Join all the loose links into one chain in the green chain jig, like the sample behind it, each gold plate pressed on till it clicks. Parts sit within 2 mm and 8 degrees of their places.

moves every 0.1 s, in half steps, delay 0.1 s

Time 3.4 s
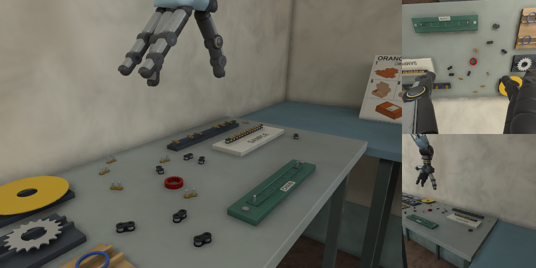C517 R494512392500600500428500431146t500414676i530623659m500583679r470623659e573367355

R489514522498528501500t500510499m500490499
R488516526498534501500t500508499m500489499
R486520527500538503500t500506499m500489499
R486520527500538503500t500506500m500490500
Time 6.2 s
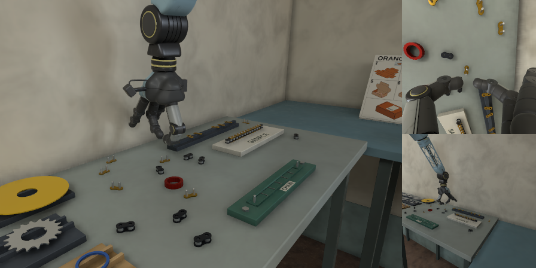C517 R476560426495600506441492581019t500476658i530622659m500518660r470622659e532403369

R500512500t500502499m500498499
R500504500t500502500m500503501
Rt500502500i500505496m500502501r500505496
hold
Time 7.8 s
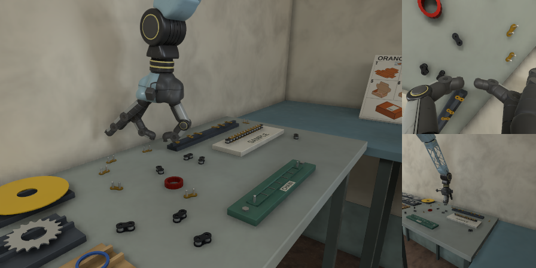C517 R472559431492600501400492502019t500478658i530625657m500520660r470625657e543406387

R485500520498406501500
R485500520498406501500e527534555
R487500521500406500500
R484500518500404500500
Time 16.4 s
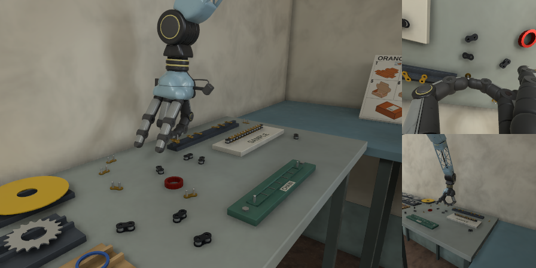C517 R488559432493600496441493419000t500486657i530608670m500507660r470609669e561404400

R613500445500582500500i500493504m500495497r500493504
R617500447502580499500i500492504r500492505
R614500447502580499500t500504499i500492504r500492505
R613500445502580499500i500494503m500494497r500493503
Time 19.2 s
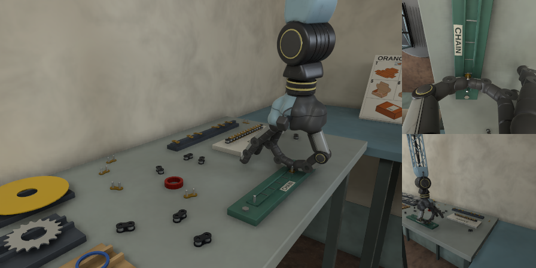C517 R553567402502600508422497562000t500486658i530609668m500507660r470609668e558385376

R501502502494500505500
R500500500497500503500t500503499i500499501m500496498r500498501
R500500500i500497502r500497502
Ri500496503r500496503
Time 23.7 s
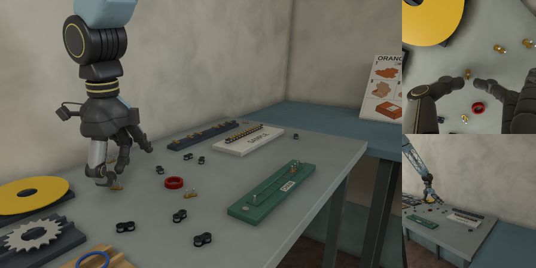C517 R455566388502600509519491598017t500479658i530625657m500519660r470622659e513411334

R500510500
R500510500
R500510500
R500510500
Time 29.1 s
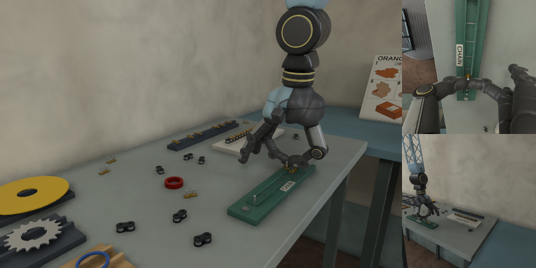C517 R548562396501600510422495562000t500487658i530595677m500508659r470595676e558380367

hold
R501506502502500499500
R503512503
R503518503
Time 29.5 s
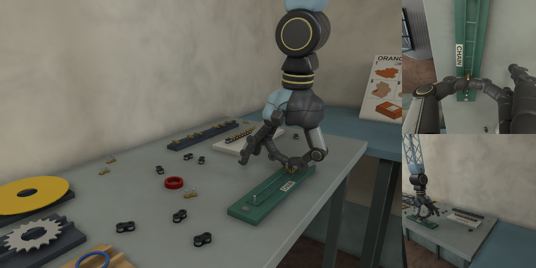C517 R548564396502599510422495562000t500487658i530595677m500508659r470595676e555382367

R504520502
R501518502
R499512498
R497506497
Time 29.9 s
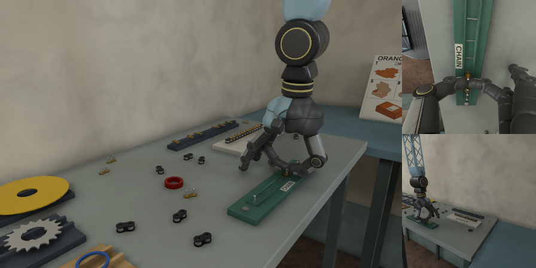C517 R548567396502599510422495562000t500487658i530595677m500508659r470594676e552385370

R498502494
R499502498497500503500
R500502500494500505500
R501502502494500505500
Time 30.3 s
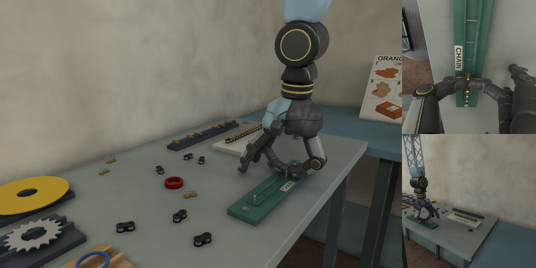C517 R548568396501600509422495562000t500487658i530595677m500508659r470594676e553385370

R500500500
Rm500496498r500501500
Ri500502499r500502499
R500500500m500495498
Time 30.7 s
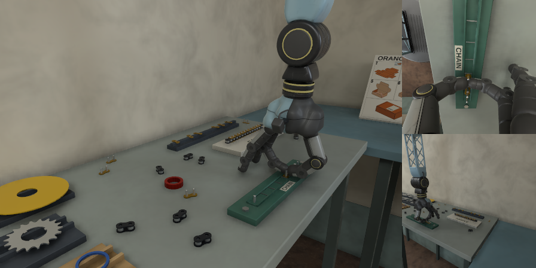C517 R548568396499600507422495562000t500487658i530595676m500508659r470595676e557384375

hold
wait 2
R500500500498500501500m500496498
R500500500497500503500t500501499m500498499
R501500502495500504500t500499500m500501500
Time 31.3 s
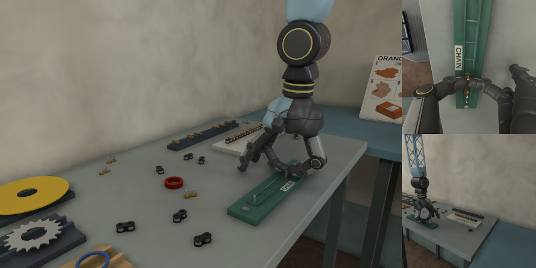C517 R548568396499600507422495562000t500487658i530596676m500508660r470596675e558384375

hold
R500500500497502503500t500499500m500501500
R499496498t500498500m500501500
R500478500498500501500t500497500m500503500
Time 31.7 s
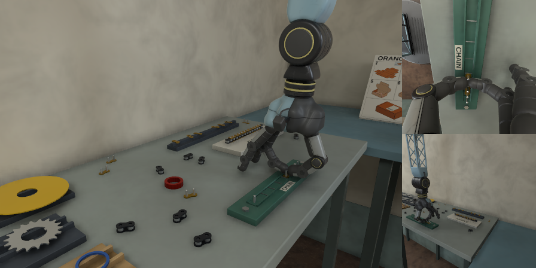C517 R548568396497600504423495563000t500486658i530596676m500509660r470596675e562384379

R493460498500500503500t500494500i500507497m500508500r500507497
R461456488500506503500t500493500i500517490m500509500r500517491
R424466477501512502500t500501500i500520488m500502500r500520488
R392482470500518500500t500499500i500519487m500502500r500516489
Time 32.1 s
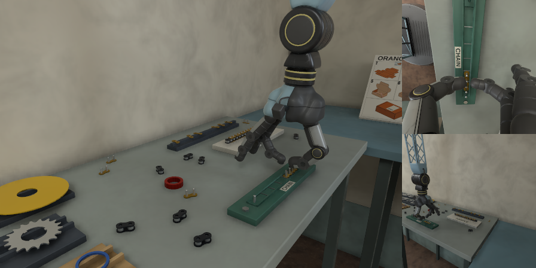C517 R543560394495600504424494565013t500480658i530606671m500516660r470607670e564378372

R380494464500520500500t500497500i500513490m500504500r500513490e435508447
R377500464501520502500t500496500
R376500463503520503500i500504496r500506495
R379500463503520503500i500504496
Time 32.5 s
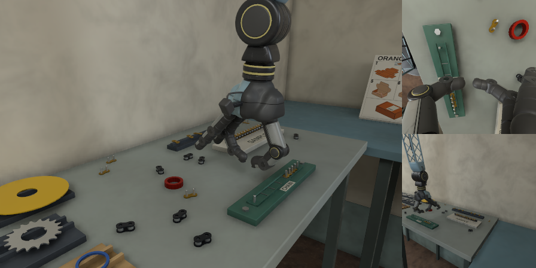C517 R519559387496600506434493575017t500479658i530621660m500519660r470622659e550381360

R391500468501518502500
R410504476501514502500i500503497
R431508479501512502500
R460514486
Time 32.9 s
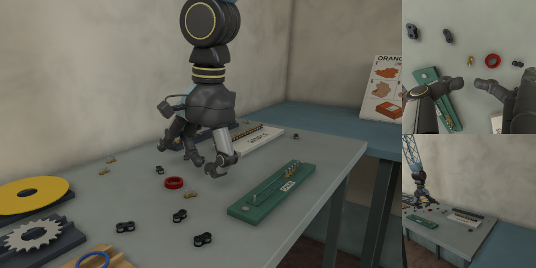C517 R498560381496600507444492583019t500478658i530620661m500520660r470624657e539386350

R483518496500502503500i500503497
R498516501500500503500
Ri500503497
Ri500503497
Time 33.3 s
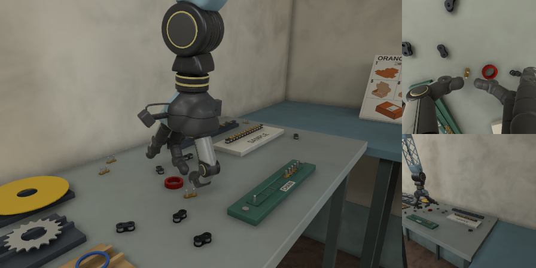C517 R494563380495600507446491584019t500478658i530619662m500520660r470624657e537388350

Ri500503497
R501502502i500503497
R503510500
R502518499500498500500
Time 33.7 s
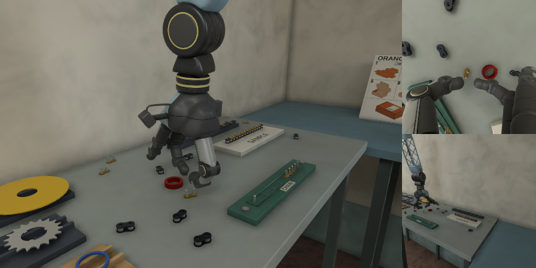C517 R494563380495600507446491584019t500478658i530616664m500520660r470624657e536388351

R500528500
R500534500t500501500i500509492m500499500
R502532499t500505500m500495500
R500522500
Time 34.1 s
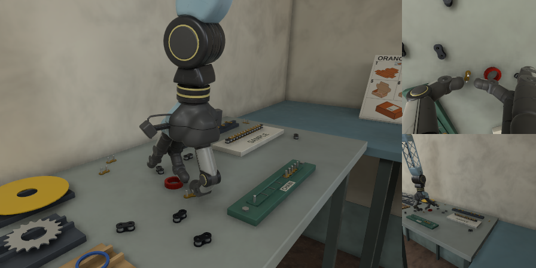C517 R495569380495600507445491583019t500478658i530617663m500520660r470624657e533393352

R500510500m500495500
Rt500504500m500495500
Rm500495500
Rt500503500m500495500
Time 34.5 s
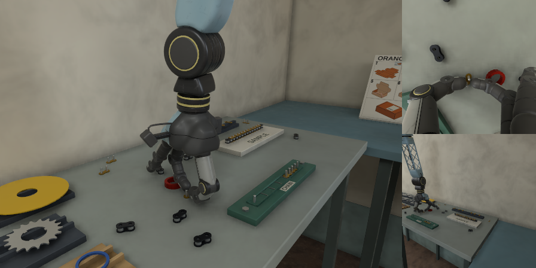C517 R494571380495600507445491583008t500483658i530620661m500514660r470624657e532394353

Rt500504500m500495500
Rt500504500m500495500
Rt500504500
Rt500505500
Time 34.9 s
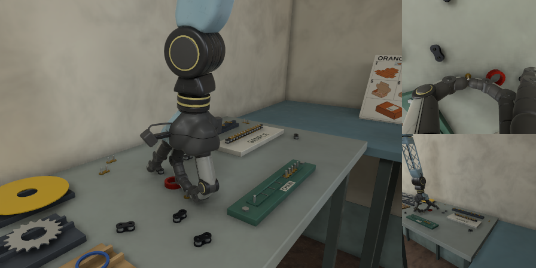C517 R495571380495600507445491583000t500487658i530620661m500508660r470624657e532394353

R500498500t500501499i500504496m500498499
R501484502t500502497i500501499m500494496r500494505
R507466502i500496503r500493506
R528446506502494499500t500503497i500494505m500493496r500492506
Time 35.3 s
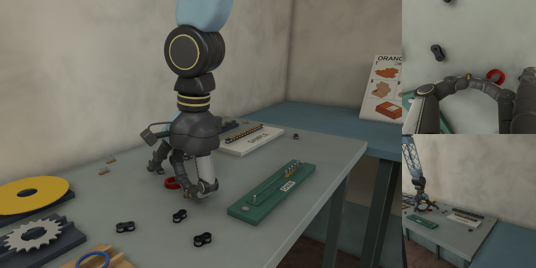C517 R495569380495600507445491583000t500487658i530618663m500508660r470622659e534391352

R556440511502490496500t500504498i500494505r500492506
R589456517501484494500i500496503m500494497r500492506
R613482524501480494500i500497502r500492505
R623498526502478493500i500497502r500492505
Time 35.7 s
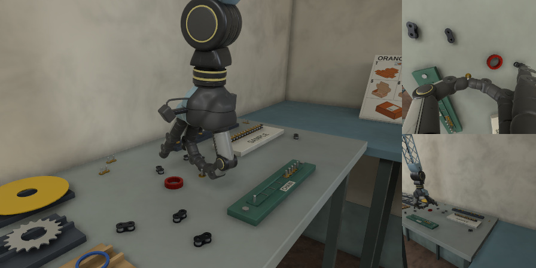C517 R508559382497600508438492578000t500487658i530611668m500507660r470612667e546382354

R621500524502480493500r500492505
R612500519502482493500i500498501r500492505
R602502520502482493500r500492505
R581504516502486493500i500498501r500492504
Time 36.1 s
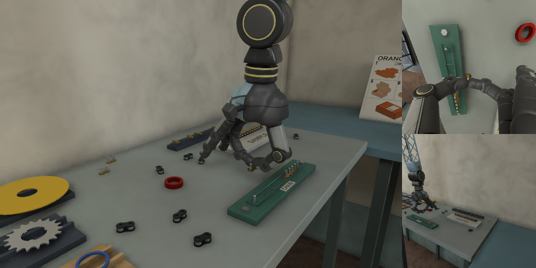C517 R532559387499600509427493568000t500487658i530607671m500507660r470603673e554378359

R561508512502490496500i500496502
R536514506500494497500
R517518504500498497500i500496502r500497501
R501514502i500496502
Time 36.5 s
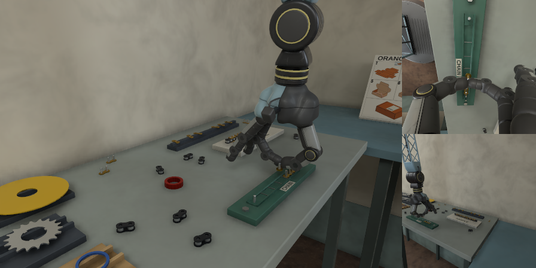C517 R544561390501600510422495563000t500487658i530603673m500507660r470596676e554380362

R497506500502500499500
R500500500i500496502
hold
R500500500
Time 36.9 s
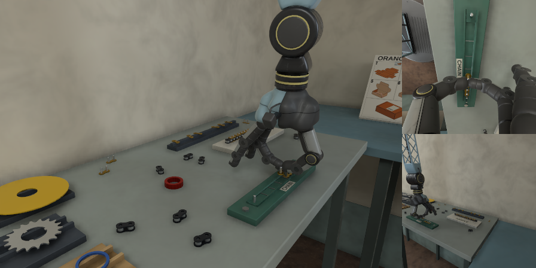C517 R543562390502599510422495563000t500487658i530599675m500507660r470594676e553380362

R501506502i500497501
R503512503
R501518502
R500520500i500498501
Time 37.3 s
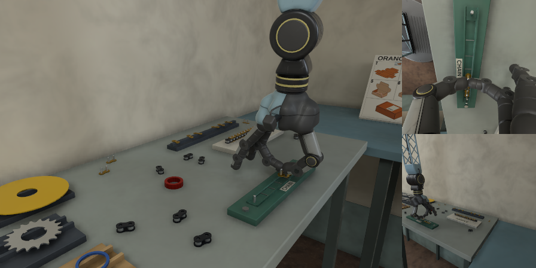C517 R544565390502599510422495563000t500487658i530596676m500507660r470594676e551382363

R500516500
R500512500
R499506498
R496504495
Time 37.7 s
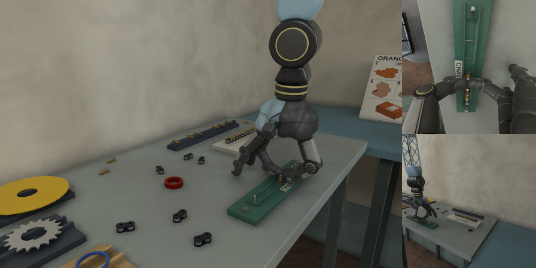C517 R544567390502599510422495563000t500487658i530595677m500507660r470594676e548385364

R497502497498500504500
R500502500494500505500
R501502502494500505500
hold
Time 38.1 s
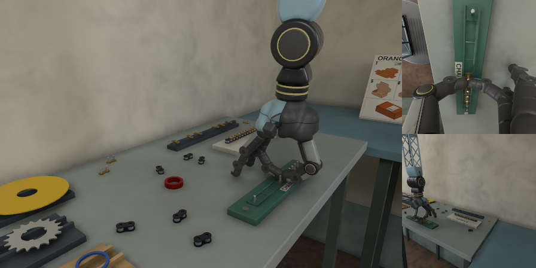C517 R543568390499600508422495563000t500487658i530594677m500508660r470594676e552384369

hold
R500500500498500501500t500503499m500495498
R501500502497500503500t500501499m500498499
R501500502497500503500t500499500m500501500
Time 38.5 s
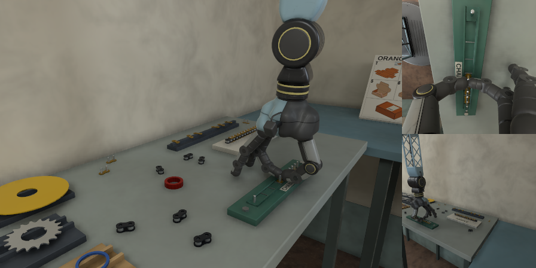C517 R543567390498600506423494563000t500487658i530594677m500507660r470594676e554384371

R501500502497500503500
R500500500497500503500t500499500
R501496502497500503500t500498500m500501500
R500480500t500497500m500503500
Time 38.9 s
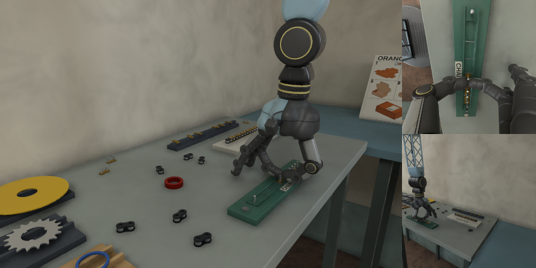C517 R543567390496600504422494563000t500486658i530594677m500509660r470594676e558384374

R502464506498502501500t500494500i500510495m500508500r500510495
R501458533500510500500t500493500i500517491m500509500r500519489
R502464571500520500500t500501500i500523486m500502500r500520489
R500480604500528500500t500499500i500519487m500502500r500519487
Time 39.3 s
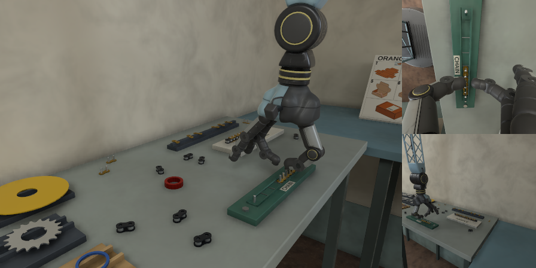C517 R544560397496600505427494568013t500480658i530610669m500516660r470610668e567379374

R501492621501534502500t500497500i500512491m500504500r500513491
R502500628501538502500t500496500i500508493r500509493
R502500628501538502500
R502500628501536502500i500503497r500502498
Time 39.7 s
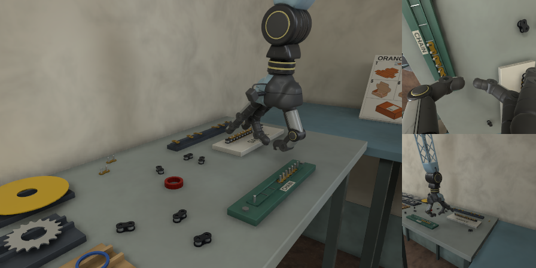C517 R544559422497600505447494585018t500479658i530623659m500519660r470624658e573383385

R502500628501536502500e517532548
R501500627501536502500r500502498e511534548
R502500628503536500500e503536544
R501500627503536500500r500504496
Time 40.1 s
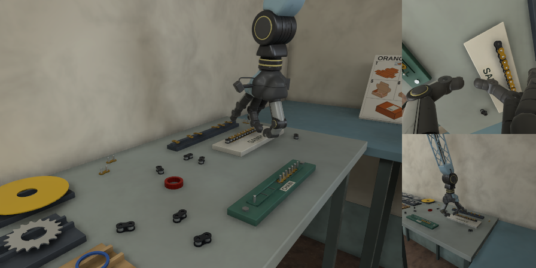C517 R544559449498600506471494595019t500478658i530624657m500520660r470622659e576390395

R501500627503536500500
R499500628503536500500
R502500628503536500500
R501500627503538500500r500504496
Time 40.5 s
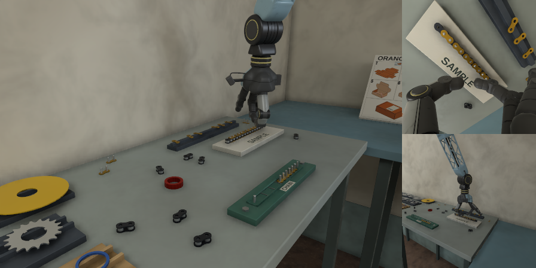C517 R543559475500600507497493600019t500478658i530624657m500520660r470622660e574400405

R502498628503538500500
R501500627503536500500
R499500625503534500500
R500500617503532500500
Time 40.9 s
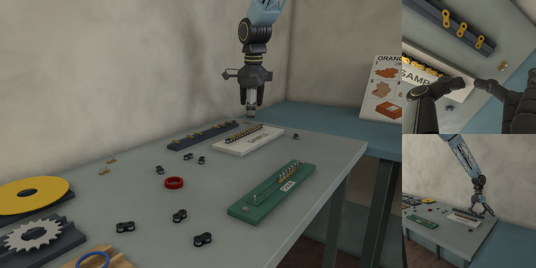C517 R544559501502600507523493597019t500478658i530624657m500520660r470622660e571415414

R500500604503530500500
R501506582503524500500
R500510562503518500500
R501516536
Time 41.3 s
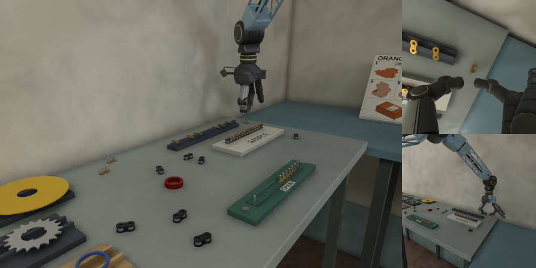C517 R544560519504600507540493591019t500478658i530624657m500520660r470622660e569429421

R500518513503504500500
R500514500
hold
hold
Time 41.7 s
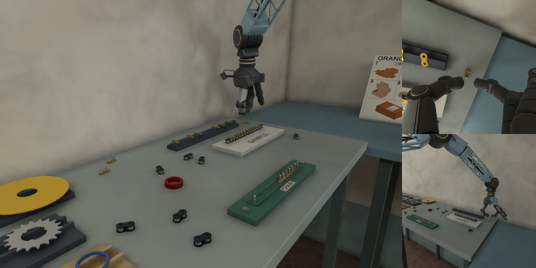C517 R544563521504600507542492590019t500478658i530624657m500520660r470622660e569432422

hold
R500510500501504502500
R501520502500508500500
R503532500500508500500
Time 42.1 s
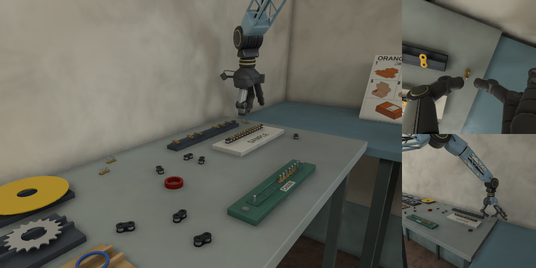C517 R544565521504600508544492589019t500478658i530624657m500520660r470622660e569433423

R500534500500506500500t500502500m500498500r500503497
R502530499t500505500m500495500
R500520500m500495500
R500510500t500504500m500495500
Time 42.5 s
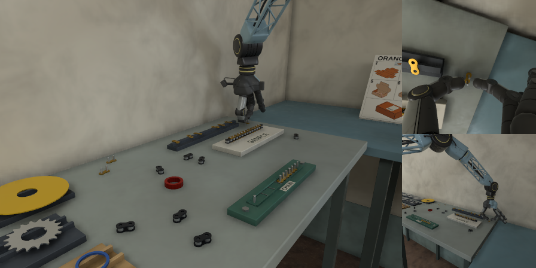C517 R544571521504600507547492588012t500481658i530624657m500516660r470621660e568437424

R500502500t500504500m500495500
Rm500495500
Rt500504500m500495500
Rt500504500m500495500
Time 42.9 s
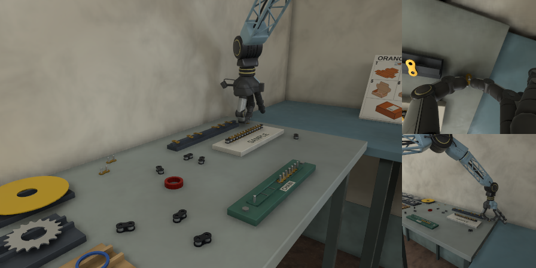C517 R544571521504600507547492588003t500485658i530624657m500511660r470621660e568438424

Rt500504500m500496500
Rt500504500
Rt500500499m500499499
R500496500t500501498i500498502m500496497r500502498
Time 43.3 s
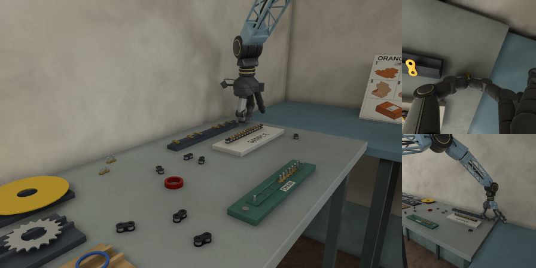C517 R544571521504600508547492588000t500488659i530624657m500509661r470621660e568438424

R500480500t500502497i500493506m500493496r500498502
R499458493t500503498m500494497r500494505
R499442467i500492506r500492506
R498442434i500492506r500492506
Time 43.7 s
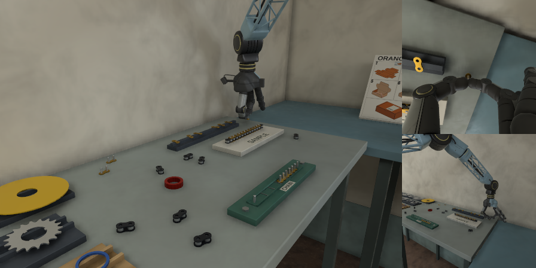C517 R544564519504600508547491588000t500487658i530618663m500507660r470616665e568431421

R494462401500498500500i500492506r500493505
R495486377499496498500i500492505r500494504
R493500366499488498500i500492505
R493500366497480497500i500492505r500496502e498424444
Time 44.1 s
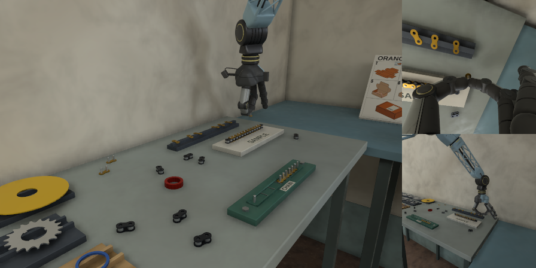C517 R543559496504600508543491590000t500487658i530608669m500507660r470608670e566412409

R493498366497472497500i500492505r500497502
R493500366496468498500i500492505r500496502
R493500366496464498500i500494503r500496502
R494500365497460497500
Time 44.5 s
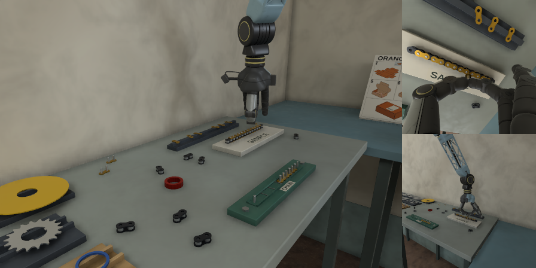C517 R542559468503600508522491597000t500487658i530599675m500507660r470603673e566398398

R494500367497458497500r500497502
R493500366496456495500i500498501r500496502
R493500366496454495500
R493500366496452495500i500498501r500499500
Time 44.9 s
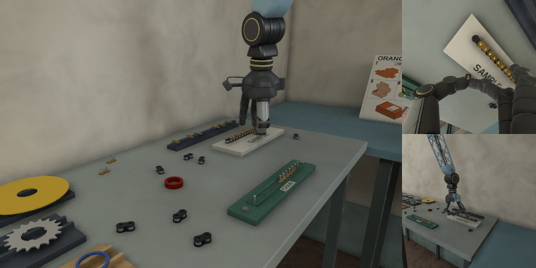C517 R541559440503600509490492599000t500487658i530596676m500507660r470599675e565388387

R493500366499450496500r500499500
R494500367499448496500
R493500366499448496500i500499500r500497501
R494500367498448494500
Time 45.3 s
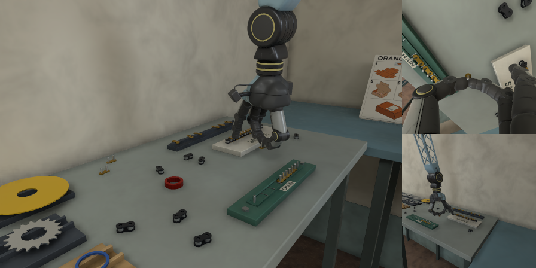C517 R540559413502600510455492589000t500487658i530595676m500507660r470597675e561382374

R493500376499450496500
R494502386499454496500
R495502406500460497500
R497506427500468497500
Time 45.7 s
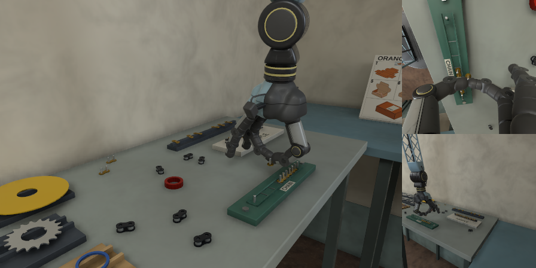C517 R539559389501599511428494569000t500487658i530595676m500507660r470596676e554378359

R500514459499482498500
R500520484
R502516499
hold
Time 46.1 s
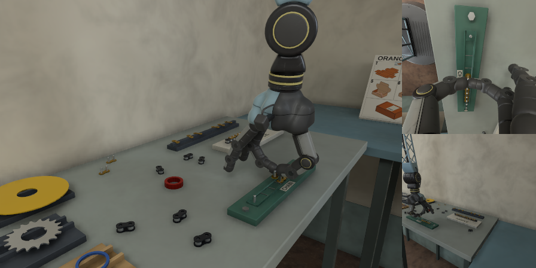C517 R539562384501599510422495563000t500487658i530595676m500507660r470596676e549380357

hold
hold
R498506501
R500514503502500499500
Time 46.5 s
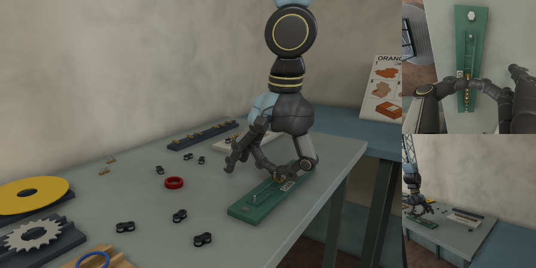C517 R539563384501599510423495563000t500487658i530595676m500507660r470596676e549381357

R500520503
R500520500
R500516500
R500512500
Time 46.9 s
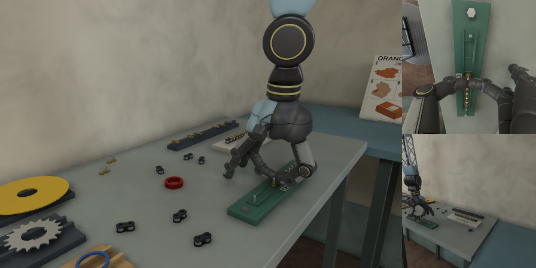C517 R539567384502599511423495563000t500487658i530595676m500507660r470596676e545384357

R497506497
R496502495
R499502498497500503500
R500502500494500505500
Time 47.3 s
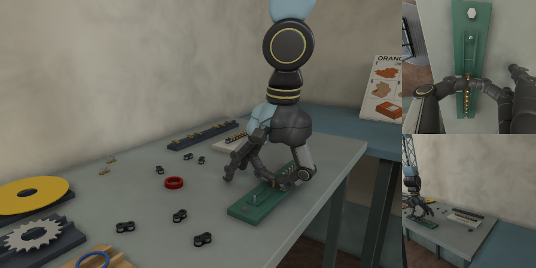C517 R538567384501599510423495563000t500487658i530595676m500507660r470596676e545385358

R501502502494500505500
hold
hold
hold
